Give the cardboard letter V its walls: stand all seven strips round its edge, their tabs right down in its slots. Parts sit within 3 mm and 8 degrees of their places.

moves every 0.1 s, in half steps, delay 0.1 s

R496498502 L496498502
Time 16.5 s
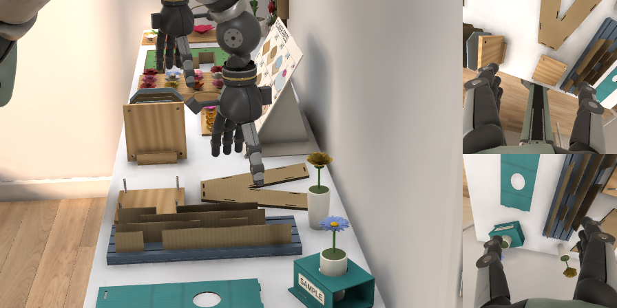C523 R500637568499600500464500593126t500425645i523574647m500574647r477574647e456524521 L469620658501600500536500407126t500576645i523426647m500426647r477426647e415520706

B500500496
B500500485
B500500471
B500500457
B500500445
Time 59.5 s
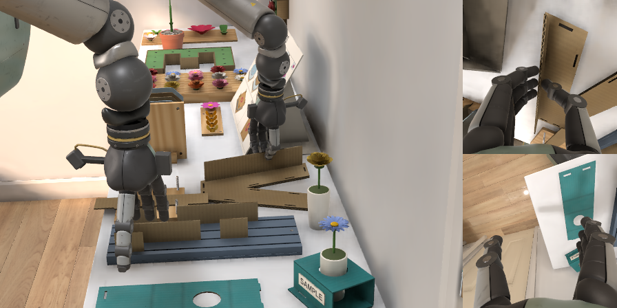C523 R460637502499600500516500599126t500425645i523574647m500574647r477574647e399524484 L517677677495599515533516407007t500513645i523489647m500489647r477488647e465568697

hold
hold
hold
hold
L498494501
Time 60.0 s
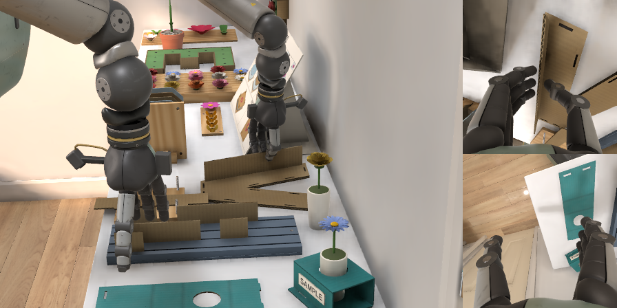C523 R460637502499600500516500599126t500425645i523574647m500574647r477574647e399524484 L517677677495599515533516407013t500516645i523486647m500486647r477486647e465568697

L498476501
L495458498
L489454483500502500500
L483458464500504500500
L473476437500506500500
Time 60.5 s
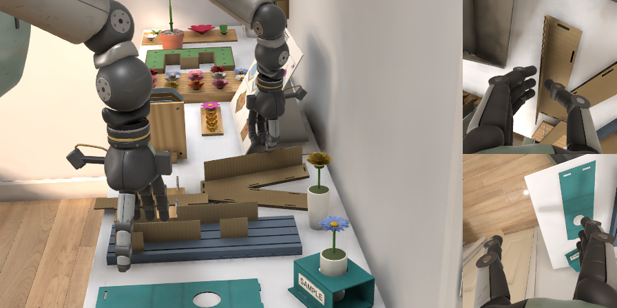C523 R460637503499600500516500599126t500425645i523574647m500574647r477574647e399524484 L516669675495599515532516407013t500516645i523486647m500486647r477486647e464563698

L465492417498510501500
L458502407498512501500
L459502402500512500500
L458502401500512500500
L459500402497512499500e515500444
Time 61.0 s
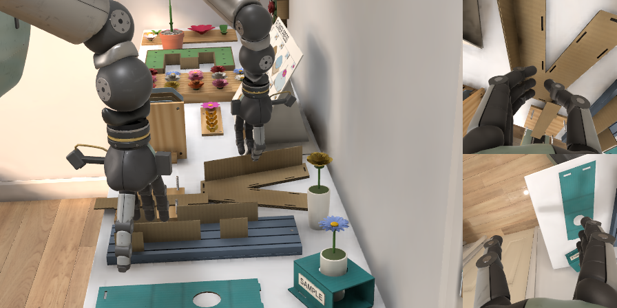C523 R460637502499600500516500599126t500425645i523574647m500574647r477574647e399524484 L506668651497599515523516404013t500516645i523486647m500486647r477486647e467563689

L457500403497512499500e514498440
L457500403498512501500e513488423
L458502405498510501500e510492422
L460500406498510501500e507500423
L463502412498510501500
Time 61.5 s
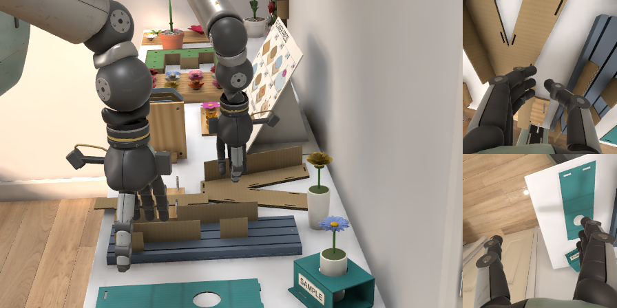C523 R460637502499600500516500599126t500425645i523574647m500574647r477574647e399524484 L495669624498599514512515402013t500516645i523486647m500486647r477486647e470561670

L466500421499510498500
L472500440499508498500
L482500462498506501500
L490500482
hold
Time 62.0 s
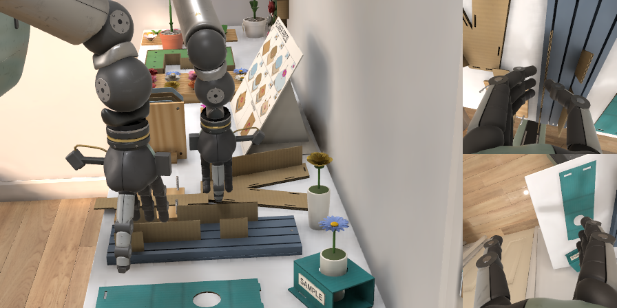C523 R460637502499600500516500599126t500425645i523574647m500574647r477574647e399524484 L488669607499599514505514401013t500516645i523486647m500486647r477486647e470562659

hold
hold
hold
hold
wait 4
L499514503499500498500
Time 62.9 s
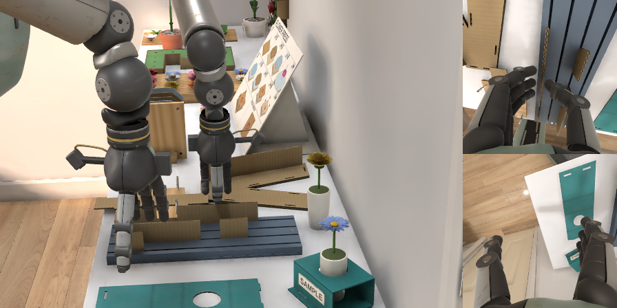C523 R460637502499600500516500599126t500425645i523574647m500574647r477574647e399524484 L488669606499599514505514401013t500516645i523486647m500486647r477486647e470562659

L501528502
L501530502
L502522504
L499514503499500498500
hold
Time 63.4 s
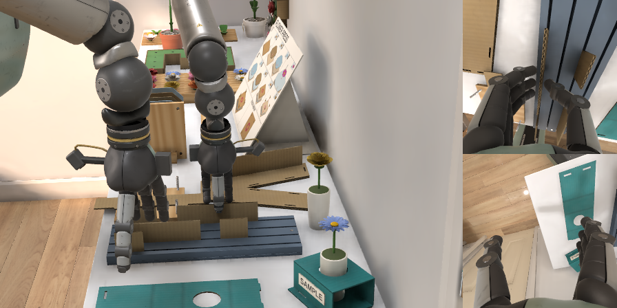C523 R460637502499600500516500599126t500425645i523574647m500574647r477574647e399524484 L489676607500599514505514401013t500516645i523486647m500486647r477486647e470567658

hold
hold
L499498503t500496500i500504500m500504500r500504500
Lt500494500i500505500m500505500r500505500
Li500505500m500505500r500505500
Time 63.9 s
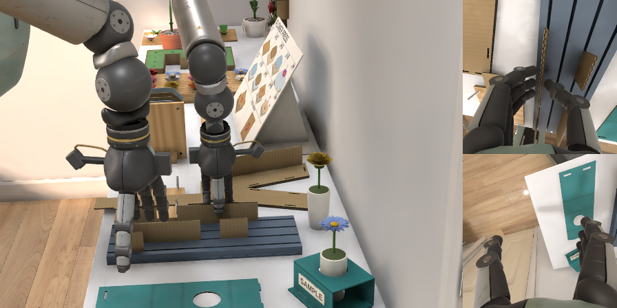C523 R460637502499600500516500599126t500425645i523574647m500574647r477574647e399524484 L489676606500599513505513401008t500514645i523488647m500488647r477488647e470567658

Lt500494500i500506500m500506500r500505500
Lt500494500i500506500m500506500r500505500
Lt500499500i500503500m500503500r500503500
Lt500492496i500504498m500504498r500504498
Lt500483491i500508496m500507496r500507496
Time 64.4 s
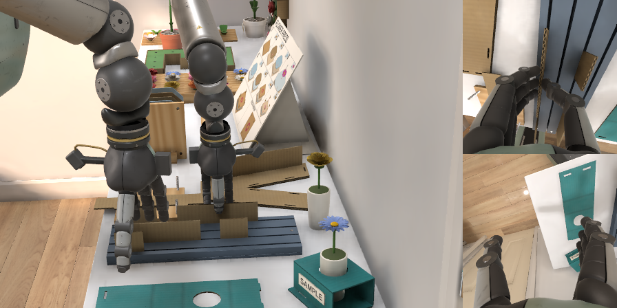C523 R460637502499600500516500599126t500425645i523574647m500574647r477574647e399524484 L489676606500599513505513401000t500511646i523493647m500493647r477492647e470567658

Lt500477487i500510494m500510494r500510495
Lt500479488r500510495
L499488503t500479488i500512495m500512495r500511495
L499468503i500512495
L498448501
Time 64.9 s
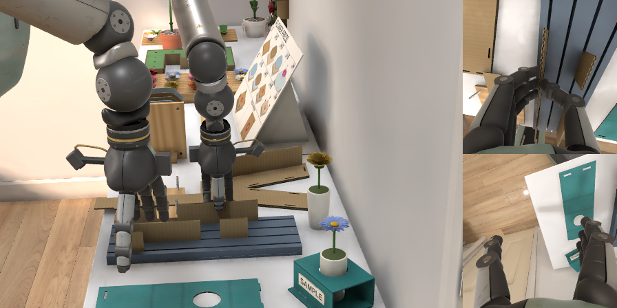C523 R460637502499600500516500599126t500425645i523574647m500574647r477574647e399524484 L489673606500599513505513401000t500508644i523493646m500493646r477493646e470565659

L496432502e494446496
L498434505e492440497
L496450510e493456505
L497472512
L499488509
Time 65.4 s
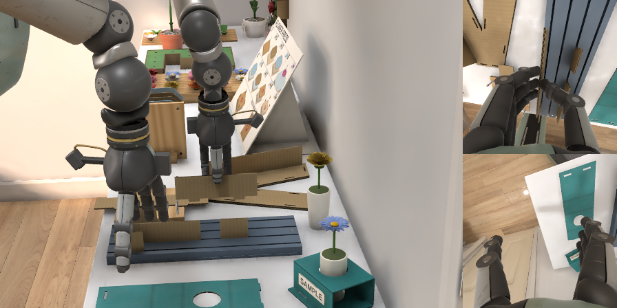C523 R460637502499600500516500599126t500425645i523574647m500574647r477574647e399524484 L488659608501599513505513401000t500508644i523493646m500493646r477493646e469553661

hold
hold
hold
L509498516500502500500
L524498536500506500500
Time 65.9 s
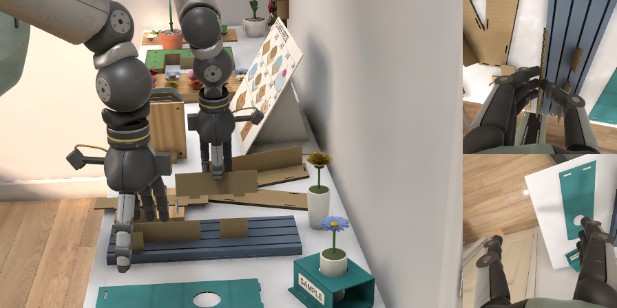C523 R460637502499600500516500599126t500425645i523574647m500574647r477574647e399524484 L489659609500599513504513401000t500508644i523493646m500493646r477493646e469552662

L538498553500510500500
L548500567500514500500
L554500577500516500500
L558498580500518500500
L559498583502518499500
